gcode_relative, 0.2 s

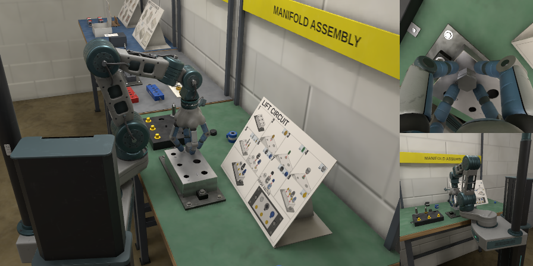R 249 -306 987, 0 0 -100, -98 -21 0, 42, tips 0 -31 158, 31 0 157, 0 30 157, -31 0 158. Base. Camera -922 -248 1701, 87 -7 -49, -7 -100 1

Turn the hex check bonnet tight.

G91 G1 X0.0 Y0.0 Z0.4 A-0.1 B0.1 C24.4 S42.3
